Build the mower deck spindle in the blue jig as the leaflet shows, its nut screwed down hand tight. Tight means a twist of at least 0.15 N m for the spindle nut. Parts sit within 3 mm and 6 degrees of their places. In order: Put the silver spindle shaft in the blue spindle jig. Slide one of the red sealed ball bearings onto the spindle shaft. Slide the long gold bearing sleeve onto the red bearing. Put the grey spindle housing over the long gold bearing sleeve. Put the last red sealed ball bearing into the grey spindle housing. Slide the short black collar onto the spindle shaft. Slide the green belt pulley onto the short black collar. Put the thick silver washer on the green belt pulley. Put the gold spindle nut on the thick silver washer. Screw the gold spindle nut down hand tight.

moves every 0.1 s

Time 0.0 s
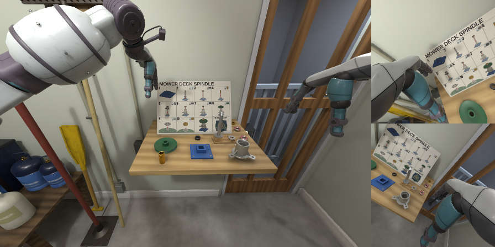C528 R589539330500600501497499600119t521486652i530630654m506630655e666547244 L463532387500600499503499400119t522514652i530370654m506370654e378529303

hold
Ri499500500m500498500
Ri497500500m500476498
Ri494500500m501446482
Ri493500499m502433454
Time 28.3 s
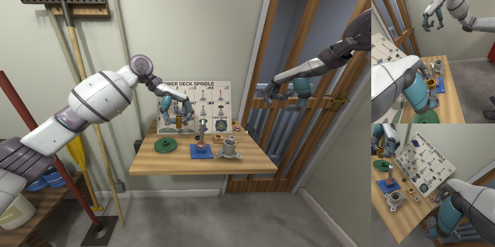C528 R585541356500600500459500591030t524524633i525593635m508554593e657555266 L495558360510591460403500476008t524463633i526425635m509444578e388562309

L533473510500519500500
L532479505500519501500e550478524
L532484500501520501500e548479520
L532488496501520500500e545482516
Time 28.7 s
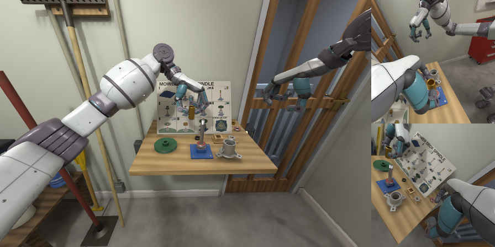C528 R585542356500600500459500591030t524524633i525593635m508554593e657555266 L508550362498591459400500504008t524463633i526425635m509444578e409553319

L533491493500519500500
L527495494500516501500
L519501496500511501500e524490506
L509503498500506500500e508492502
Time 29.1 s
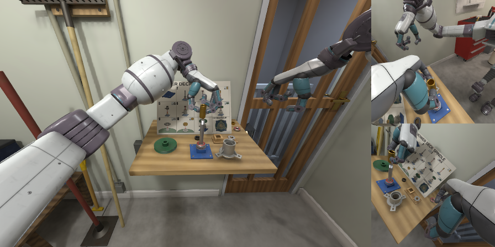C528 R585542356500600500459500591030t524524633i525593635m508554593e657555266 L517549360490591460403500524008t524463633i526425635m509444578e424549323

hold
L499500500
hold
hold
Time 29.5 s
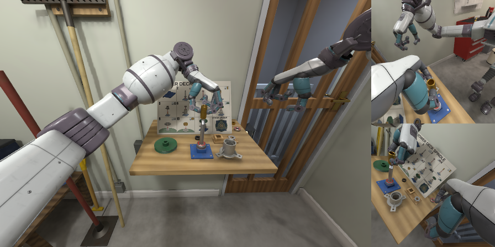C528 R585541356500600500459500591030t524524633i525593635m508554593e657555266 L518549359490591460403500525008t524463633i526425635m509444578e425548324

L500503500501500499500
L500506500501500498500
L499509500
L499510500
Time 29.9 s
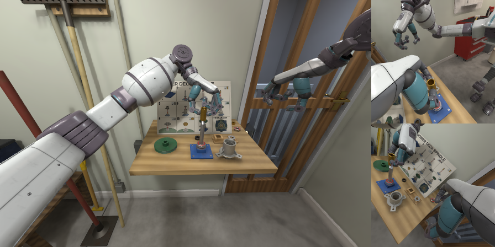C528 R585541356500600500459500591030t524524633i525593635m508554593e657555266 L518551360492592461403502525008t524463633i526425635m509444578e423550323

L500515500
L501519500
L501527500
L500533500
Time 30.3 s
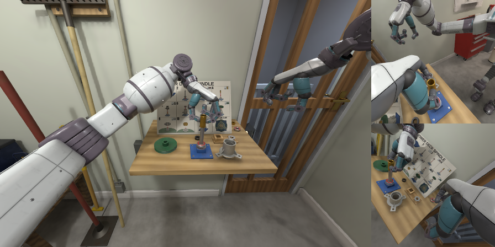C528 R585541356500600500459500591030t524524633i525593635m508554593e657555266 L518559360492592461403502525008t524463633i526425635m509444578e422555323

L499538500e492520496
L500537500e492519495
L500533500e494518495
L500528500e496516496
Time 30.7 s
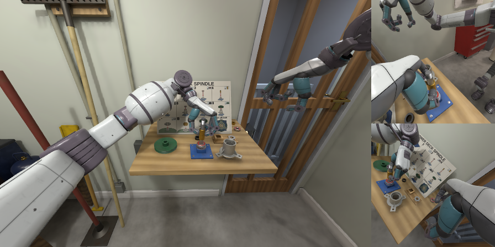C528 R585541356500600500459500591030t524524633i525593635m508554593e657555266 L518574359492592461403502525008t524463633i526425635m509444578e420563321

L500520500
L500513500t500494498i501506497
L500506500t500498499i500502499
Lt500501500i500499500
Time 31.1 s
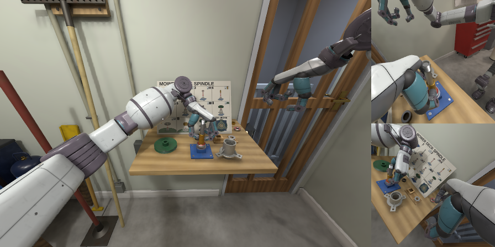C528 R585541356500600500459500591030t524524633i525593635m508554593e657555266 L518580360492592461403502525009t524464633i526424636m509444578e419566320

hold
Lt500501500i500499500
Lt500501500
Lt501504500i500497500
Lt501508501i499491499m500501504
Lt501508501i499490499m500502508
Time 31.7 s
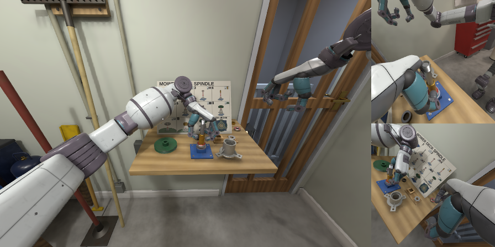C528 R585541356500600500459500591030t524524633i525593635m508554593e657555266 L518580360492592461403502525018t525470633i526417635m509445580e419566320

Lt500503500i499494500m500501510
Lt500499499m500501509
Lt500497499m500500507
Lt500498500
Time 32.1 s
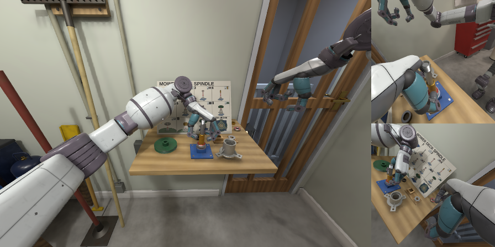C528 R585541356500600500459500591030t524524633i525593635m508554593e657555266 L518580360492592461403502525020t524471633i525414635m509446590e419566320

Lm500499502
hold
Rt500498503i499502503 L500499500
R496503500499499501500t497495509i498503507 L501498505
R491507500498497502500t498495508i498503507 L501495512
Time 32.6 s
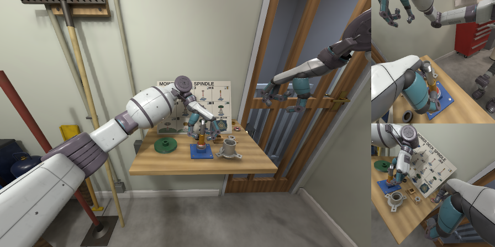C528 R584542356499600499458500591034t523520639i524596640m508554593e657555266 L518579361492592461403502525020t524470633i525414635m509446592e420566321

R482514499497495504500t496497506i498503506 L496487521501500500500
R474520499496493506500t499499502e497509503 L487478526503500499500
R465525499495492507500t500500501i500501501 L475469523505500499500
R460527498495491508500 L465464517507500499500
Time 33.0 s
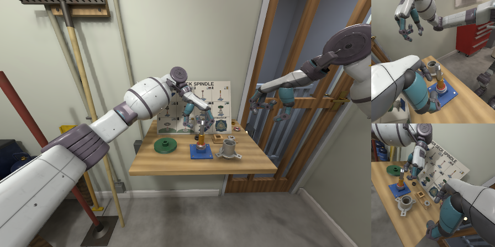C528 R572551356492599493449502586037t522519643i522598644m508554593e655559268 L511570370493593465403502525020t524470633i525414635m509446592e422559322

R458530497494490509500t501500500 L459464510507500499500e473479495
R459530498494490509500 L456464506507499499500e469480494
R460531498494490509500 L455466502507500499500e467483491
R461531498494490509500 L454468498507500499500e465486489
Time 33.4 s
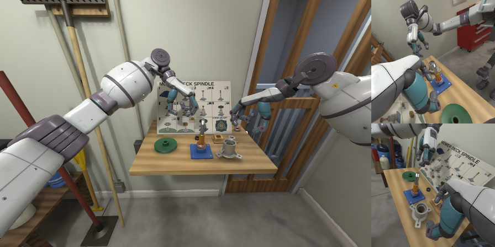C528 R555563354482597483437501578037t522519643i523598644m508554593e650568273 L493556373495597475403501525020t524470633i525414635m509446592e410551320

R466529499495492508500 L452472493507500499500e462490486
R473526499496494506500 L450475489507500499500e459493483
R483519499498496504500 L450479484507500499500e456497479
R491514499 L450484479507500499500e455501477
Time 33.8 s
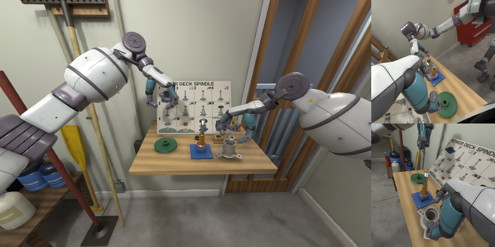C528 R545572353476594477431500572037t522519643i523598644m508554593e646576276 L476547370497599485403501524020t524470633i525414635m509446592e393548313

R497507500499499501500 L450488475508500499500e453504473
L451491473507500498500e454507470
L455493474506500498500e458505470
L460495477505500499500
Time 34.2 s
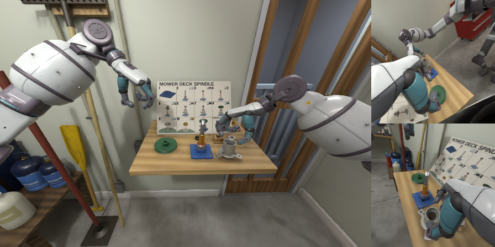C528 R545573354476594476430500572037t522519643i523598644m508554593e646577277 L454542359500600497403500524020t524470633i525414635m509446592e374550302

L471497483504500500500
L483498489
L493499495500501500500
hold
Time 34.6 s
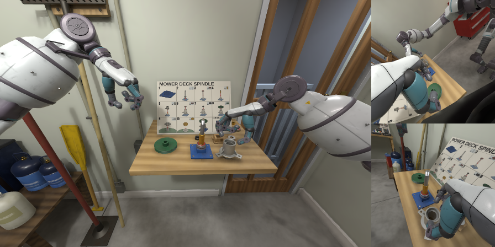C528 R545573353476594476430500572037t522519643i523598644m508554593e645577277 L447541355500600500403500525020t524470633i525414635m509446592e367551295

R500500500
hold
R500501499
R499505500
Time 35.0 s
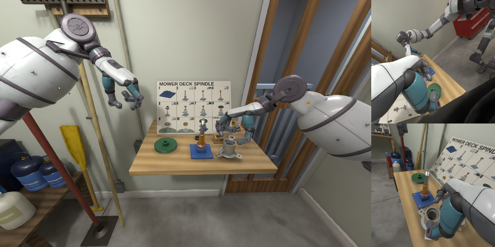C528 R545574353476594476430500572037t522519643i523598644m508554593e645577277 L447542355500600500403500525020t524470633i525414635m509446592e367551296

R499510500
R499516500
R500520500
R500519500
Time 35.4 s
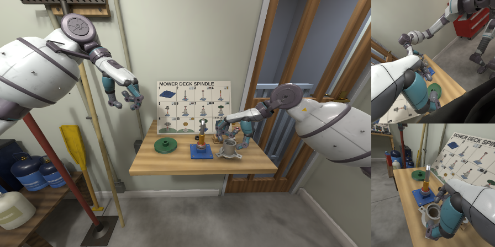C528 R544580353476594476430500572037t522519643i523598644m508554593e646579275 L447542355500600500403500525020t524470633i525414635m509446592e367551296

R500513500
R500507500
Rt500501497i500498497
Rt502505492i502495492
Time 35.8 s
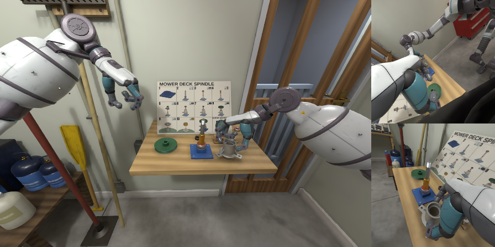C528 R544582354476594476430500572036t522519642i523597643m509554591e646580274 L447542355500600500403500525020t524470633i525414635m509446592e367551296

Rt502505492i502496492
Rt501504495i501496495
Rt499498503i500496498
Ri500496499
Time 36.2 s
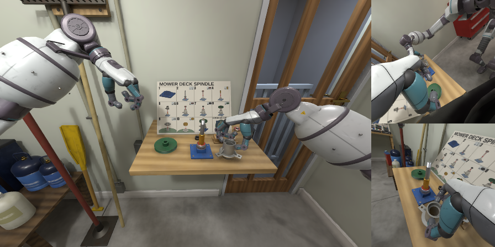C528 R544582354476594477430500572031t524521637i525590635m509554591e646580274 L447542355500600500403500525020t524470633i525414635m509446592e367551296

Ri500496500
Ri501495500
Rt501505497i500497499m500500501
Rt501512496i501492497m500500498
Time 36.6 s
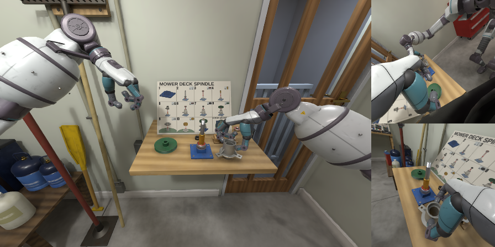C528 R544582354476594477430500572029t523521638i525588635m509554591e646580274 L447542355500600500403500525020t524470633i525414635m509446592e367551296

Rt502518494i502488495m500500496
Rt501518495i502487495
Rt501517493i502486495m500500496
Rm500500496
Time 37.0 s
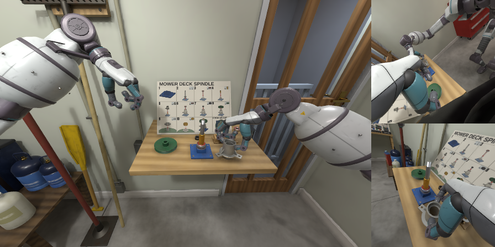C528 R544582354476594476430500572027t523524636i525587634m509554586e646580274 L447542355500600500403500525020t524470633i525414635m509446592e367551296

Rm500500496
Rm500500496
hold
Rm500501497
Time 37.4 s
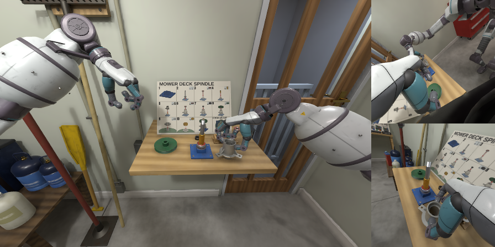C528 R544582354475594476430500572027t523524635i525587634m509554581e646580274 L447541355500600500403500525020t524470633i525414635m509446592e367551296

R501498499
R500493499
R498484499500500500500t502515496m500501498
R495474498
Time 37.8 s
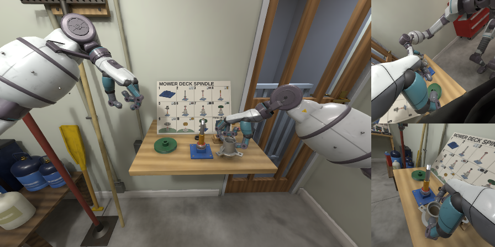C528 R544579353475594476430500572027t524524635i525587635m509556579e646579274 L447542355500600500403500525020t524470633i525414635m509446592e367551295

R492463496500499500500
R488456494500498500500
R484451492500497500500
R481449492500497500500
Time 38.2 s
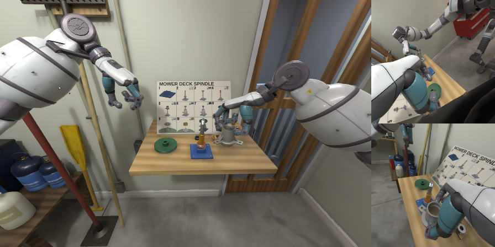C528 R538561350476594476428500570027t524524635i525587635m509556578e642574282 L447542355500600500403500525020t524470633i525414635m509446592e367551295

R479447493500497500500e482476529
R477449495499496500500
R475456501500496500500
R472465507500496500500
